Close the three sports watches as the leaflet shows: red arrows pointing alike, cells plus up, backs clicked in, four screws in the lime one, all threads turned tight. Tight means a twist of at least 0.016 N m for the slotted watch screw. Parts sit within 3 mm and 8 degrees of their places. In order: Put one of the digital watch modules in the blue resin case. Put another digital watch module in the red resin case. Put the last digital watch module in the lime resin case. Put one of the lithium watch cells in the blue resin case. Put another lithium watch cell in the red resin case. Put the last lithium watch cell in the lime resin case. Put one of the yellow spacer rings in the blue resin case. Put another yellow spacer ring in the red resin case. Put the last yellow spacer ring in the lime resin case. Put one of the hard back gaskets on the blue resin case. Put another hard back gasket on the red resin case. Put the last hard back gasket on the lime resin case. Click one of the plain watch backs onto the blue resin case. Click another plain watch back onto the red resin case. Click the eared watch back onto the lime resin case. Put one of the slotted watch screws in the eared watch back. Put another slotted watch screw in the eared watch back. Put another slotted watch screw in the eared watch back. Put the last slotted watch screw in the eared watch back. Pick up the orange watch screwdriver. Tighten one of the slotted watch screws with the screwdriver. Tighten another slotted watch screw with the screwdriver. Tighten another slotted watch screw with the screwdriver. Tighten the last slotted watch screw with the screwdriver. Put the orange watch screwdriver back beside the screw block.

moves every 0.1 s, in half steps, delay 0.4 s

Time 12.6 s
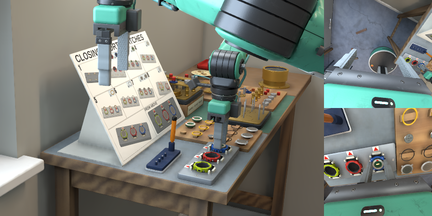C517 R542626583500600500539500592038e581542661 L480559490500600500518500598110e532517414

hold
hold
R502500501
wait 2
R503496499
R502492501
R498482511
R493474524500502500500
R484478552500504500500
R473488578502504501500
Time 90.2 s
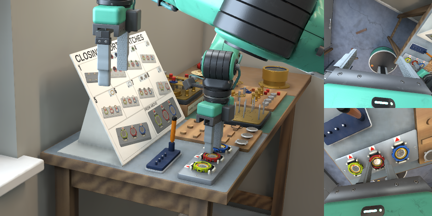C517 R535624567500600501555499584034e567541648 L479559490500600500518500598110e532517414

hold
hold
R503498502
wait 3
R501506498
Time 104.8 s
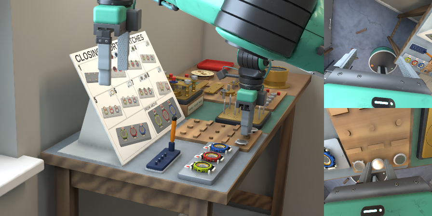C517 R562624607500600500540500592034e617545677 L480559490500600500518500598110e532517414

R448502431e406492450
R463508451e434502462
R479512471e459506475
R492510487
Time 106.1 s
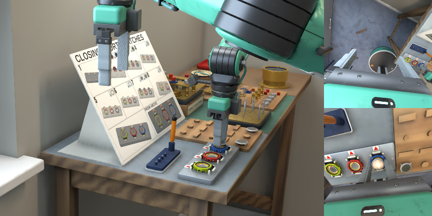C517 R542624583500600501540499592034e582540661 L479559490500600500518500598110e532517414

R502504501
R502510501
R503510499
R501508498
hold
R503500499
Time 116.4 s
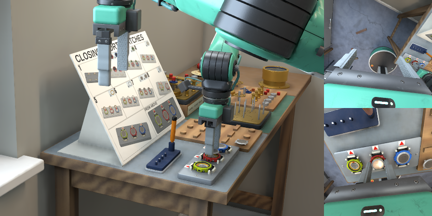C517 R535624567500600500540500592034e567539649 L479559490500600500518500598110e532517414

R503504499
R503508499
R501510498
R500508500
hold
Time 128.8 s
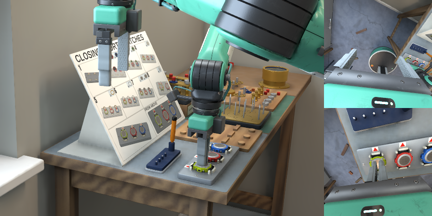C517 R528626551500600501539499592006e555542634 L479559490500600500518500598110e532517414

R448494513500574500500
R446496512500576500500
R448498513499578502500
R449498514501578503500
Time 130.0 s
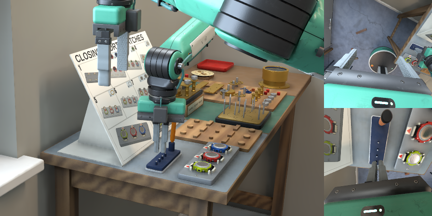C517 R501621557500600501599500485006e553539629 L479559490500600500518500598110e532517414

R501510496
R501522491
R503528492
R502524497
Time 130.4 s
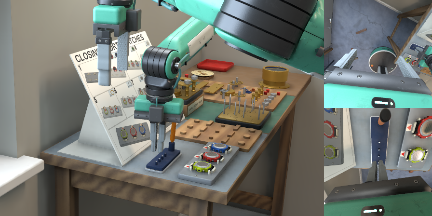C517 R501621557500600501598500482006e553539629 L480559490500600500518500598110e533517414

R502516501
R502510501
R502506501
hold
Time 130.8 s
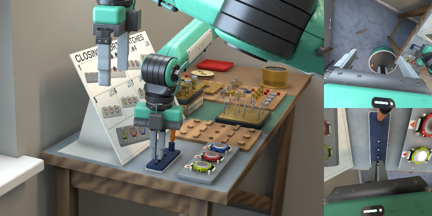C517 R501627556500600501598500482006e551542628 L479559490500600500518500598110e532517414

hold
R502504501500500500497
hold
hold
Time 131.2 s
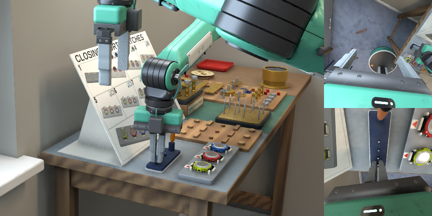C517 R501627556500600501598500482006e551543628 L480559490500600500518500598110e532517414

hold
hold
R503504502500500500507
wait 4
R503496502
R504486501
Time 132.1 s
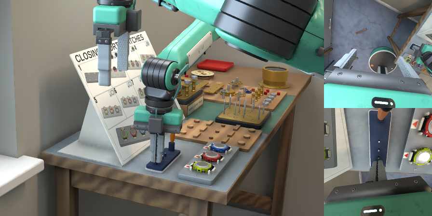C517 R501627556499600501598501482003e551543628 L480559490500600500518500598110e532517414

R510474500500504500500
R522466496500512500500
R553472490500532500500
R580484482500548500500e513472513
R590494482500554500500
R583498484498550499500
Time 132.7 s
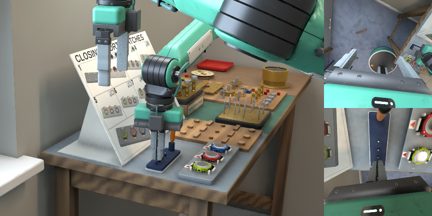C517 R502624556500600501598500480003e552540629 L479559490500600500518500598110e533517414

R561508488498538499500
R539512493500524500500
R519510496500512500500
hold
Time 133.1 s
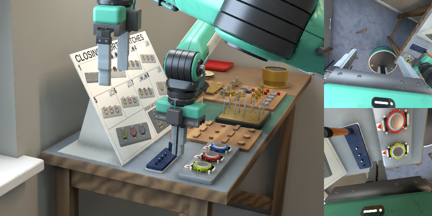C517 R520621552499600500583501445003e555535632 L480559490500600500518500598110e533517414

hold
hold
R501498496
R498498492
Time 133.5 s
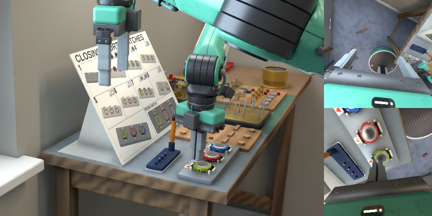C517 R525623551500600500576501436003e555536632 L479559490500600500518500598110e532517414

R497506493
R499512497
R502510501
R502506501500500500500
R502504501
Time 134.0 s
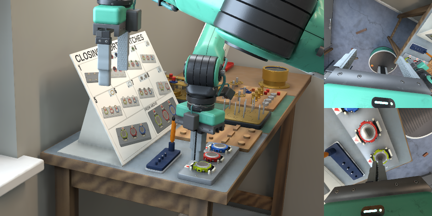C517 R524624550500600500577501436003e554536631 L479559490500600500518500598110e532517414

R503502499500500500507
R502502501
R502500501
hold
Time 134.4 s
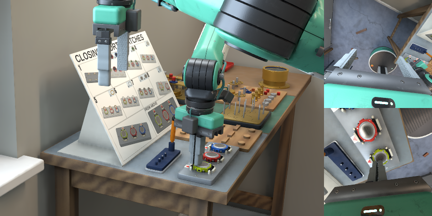C517 R524626550500600500577500436003e554537631 L480559490500600500518500598110e532517414

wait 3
R502500501500500500510
R502500501500500500507
hold
hold
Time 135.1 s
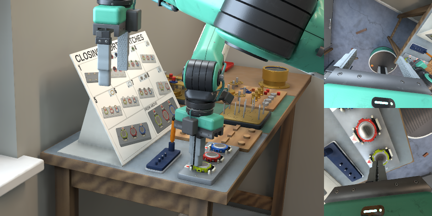C517 R524626550500600500577500436003e554538631 L479559490500600500518500598110e532517414

R502496501
R502490501
R498484503
R487478508500498500500
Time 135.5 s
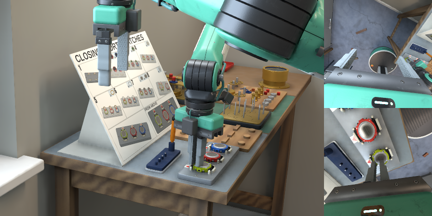C517 R524626550500600500577500436010e554538631 L479559490500600500518500598110e532517414

R468480519500494500503
R443488534500490500503
R430496542500490500503e501506503
R430500542500490500495
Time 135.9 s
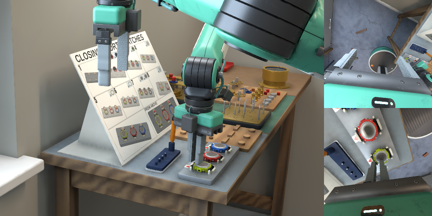C517 R522623551500600500577500437010e554536631 L480559490500600500518500598110e532517414

R445504535501492503500
R465512522501494503500
R483512510
R495506504
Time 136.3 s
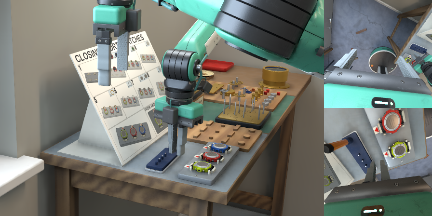C517 R509622558501600500581500442006e555537633 L479559490500600500518500598110e532517414

R502500501500500500500
hold
hold
R499506497
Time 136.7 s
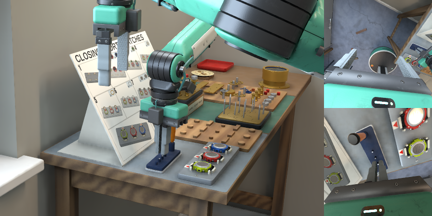C517 R504624561500600500583500444006e555539633 L479559490500600500518500598110e532517414

R499514494500500500504
R499512494
hold
R503498499
hold
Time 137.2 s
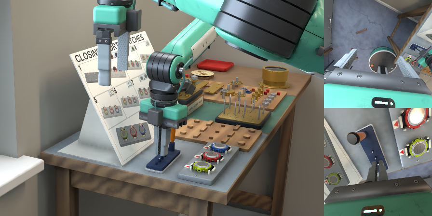C517 R503626561500600500583500444006e554540632 L480559490500600500518500598110e532517414

hold
hold
R502498501500500500503
R502498501500500500503
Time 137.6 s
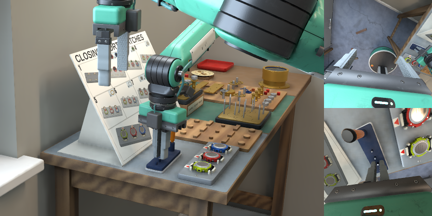C517 R503627560500600500583500444010e554541632 L480559490500600500518500598110e532517414

R503498499500500500495
hold
hold
R502500501
R502504501
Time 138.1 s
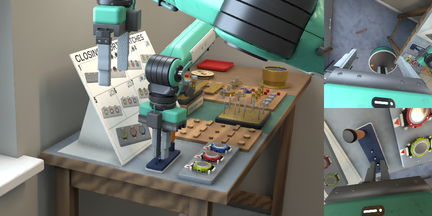C517 R503627560500600500583500444006e554541631 L479559490500600500518500598110e532517414

R502506501
R502504501
hold
hold
R502502501500500500497
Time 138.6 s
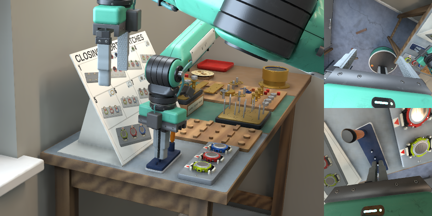C517 R503627560500600500583500444006e554541631 L479559490500600500518500598110e532517414

hold
R503502499
hold
hold
R503502499500500500507
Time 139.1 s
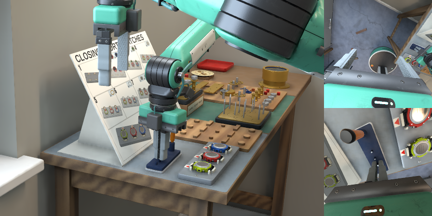C517 R503627560500600500583500444003e554541631 L480559490500600500518500598110e532517414

hold
hold
hold
hold
R503494499
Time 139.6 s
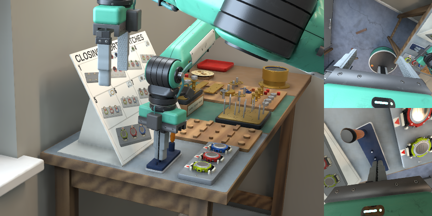C517 R503627560500600500583500444003e554541631 L480559490500600500518500598110e532517414

R504484501
R508474498500504500500
R518470498500508500500
R546474493500520500500
R572484486500534500500e514476515
R590492482500542500500
R596496481500544500500
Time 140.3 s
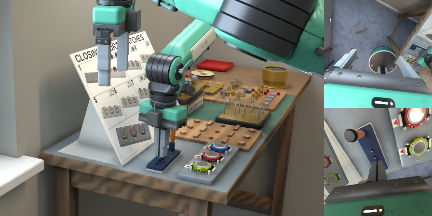C517 R504624560500600500582500443003e555539632 L479559490500600500518500598110e532517414

R589500483500540500500
R576502484498536499500
R554506488498526499500
R533512494500516500500
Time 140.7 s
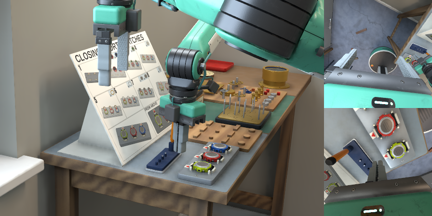C517 R520621557499600500565501424003e558534636 L480559490500600500518500598110e533517414

R517510497
hold
hold
hold
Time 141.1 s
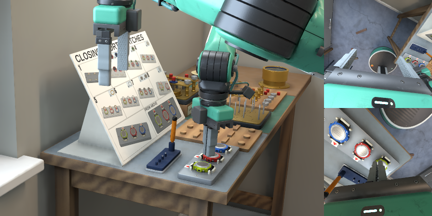C517 R534623554499600500545500411003e559534637 L480559490500600500518500598110e532517414

R497498498
R493498495
R495506497
R498512499e495504494
R500510500
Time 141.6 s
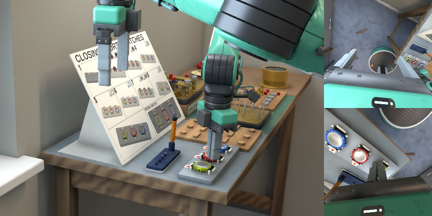C517 R535623554499600500544500410003e558534636 L480559490500600500518500598110e532517414

R502506501
hold
R502504501
R502502501
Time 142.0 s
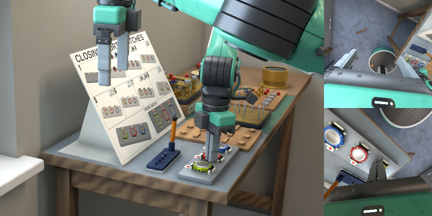C517 R534625553500600500544501410003e557534635 L479559490500600500518500598110e532517414

hold
hold
R502498501500500500510
R502498501500500500507
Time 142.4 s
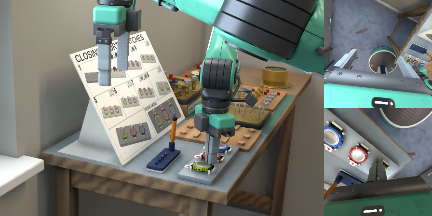C517 R534626553500600500544500410003e557535635 L480559490500600500518500598110e532517414

hold
hold
R502496501
R502490501
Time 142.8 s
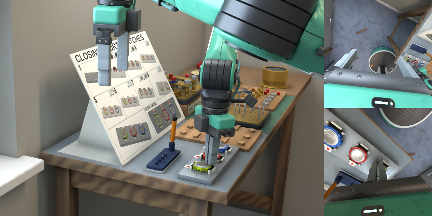C517 R534626553500600500544500410010e557535635 L479559490500600500518500598110e532517414

R498484503500498500500
R491480506500494500500
R473480515500484500503
R449488526500472500503
R430494535500462500495
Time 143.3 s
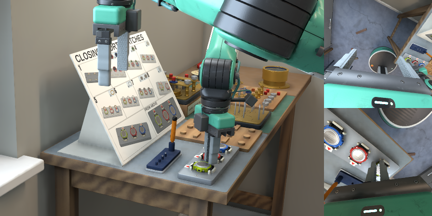C517 R533624553500600500545500411010e558534636 L479559490500600500518500598110e532517414

R421498538500456500500
R424500537500458500500e495512497
R434502533502462501500
R451504525501470503500
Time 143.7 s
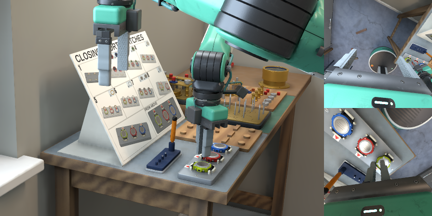C517 R525622557500600500558500418013e559535637 L480559490500600500518500598110e532517414

R470512516500482500500
R486512510500492500500
R496506502
hold
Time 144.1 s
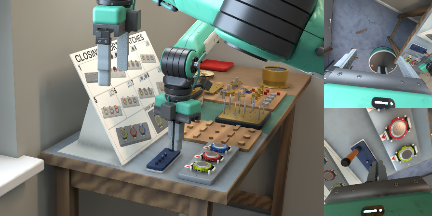C517 R509622565500600500579500439005e558537637 L479559490500600500518500598110e532517414

R503498499
hold
R501498498
R497498493
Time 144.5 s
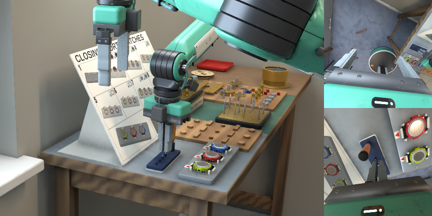C517 R506624566501600500583500444005e558539637 L479559490500600500518500598110e533517414

R496502492
R498512496
R501516498
R502514501
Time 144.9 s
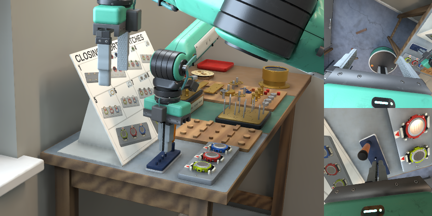C517 R506624566500600500583500444005e557539636 L480559490500600500518500598110e532517414

R502508501
hold
hold
hold
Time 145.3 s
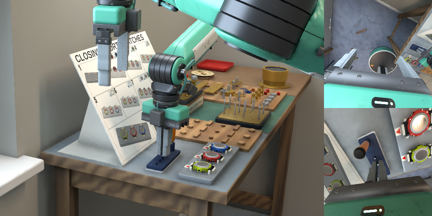C517 R505627565500600500583500444005e556541635 L479559490500600500518500598110e532517414

R503502499500498500497
hold
hold
hold
hold
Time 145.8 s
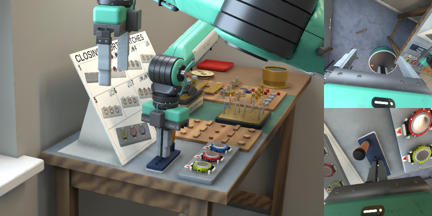C517 R505627565500600500583500444003e556541635 L480559490500600500518500598110e532517414

R504502501500500500507
hold
hold
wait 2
R503494502
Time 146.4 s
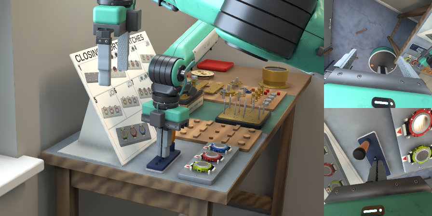C517 R505627565500600500583500444003e556541635 L479559490500600500518500598110e532517414

R504484501500502500500
R509472497500506500500
R522466493500512500500
R550474483500530500500
R578486471500548500500e508476506
R587494468500554500500e506478502
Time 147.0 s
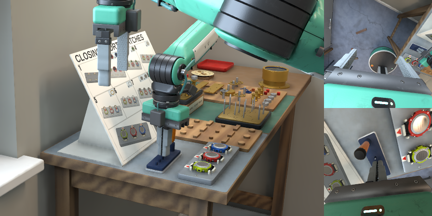C517 R505626565500600500582500443003e557539636 L479559490500600500518500598110e532517414

R581498470500552500500e503486499
R561508478498538499500e500500500
R537512489498524499500
R518510495
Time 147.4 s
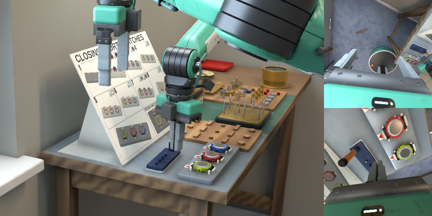C517 R517621560499600500565501424003e559534637 L479559490500600500518500598110e532517414

hold
R503498499
hold
hold
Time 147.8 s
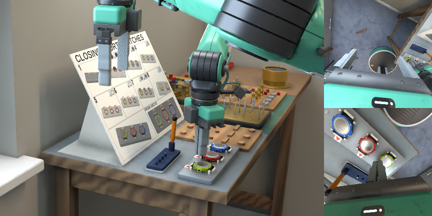C517 R529623557500600500544500410003e559534637 L479559490500600500518500598110e532517414

R497498498
R493500495
R495506497
R498512499
R502510501
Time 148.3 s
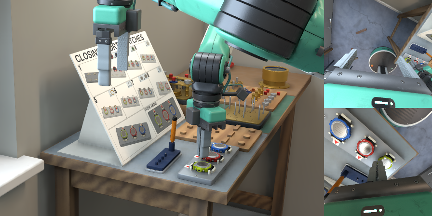C517 R529623556500600500544500410003e559534637 L480559490500600500518500598110e532517414

R503506499
R503504499
R502504501
hold
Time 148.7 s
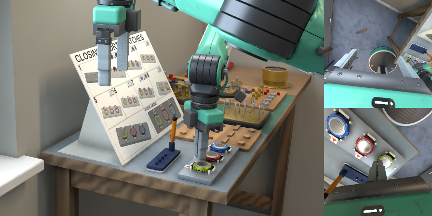C517 R527625556500600500544500410003e558535636 L479559490500600500518500598110e532517414

hold
hold
R503500499502502501510
R503500499502502501507
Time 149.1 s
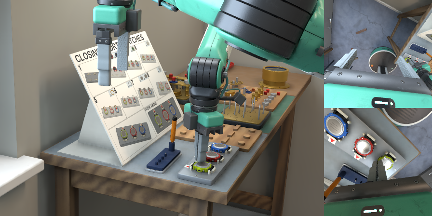C517 R527626556500600500544500410003e558536636 L479559490500600500518500598110e532517414

R502500501500500500500
hold
R502498501
R503492499
R502486501500502500500
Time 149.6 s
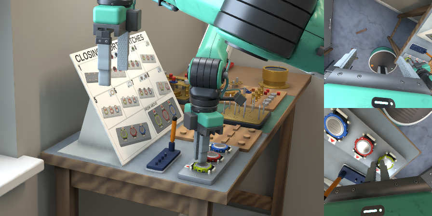C517 R527626556500600501543501410010e557536636 L479559490500600500518500598110e532517414

R498482503500512500500
R491482506500528500503
R483486510500546500503
R478490514500562500495e501492498
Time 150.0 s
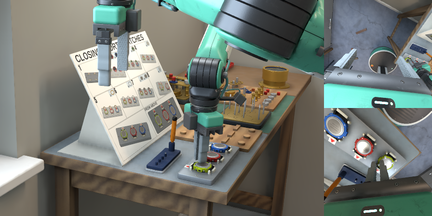C517 R527625556500600500543500410010e558535636 L479559490500600500518500598110e532517414

R474494516502570501500
R473496515502572501500
R474500516499572502500
R474500516499572502500
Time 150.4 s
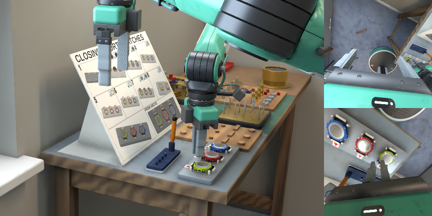C517 R524622557500600500519500402013e559533637 L480559490500600500518500598110e532517414

R473498518500572500500e498496496
R473498518500572500500
R474498516500572500500
R474500516500572500500
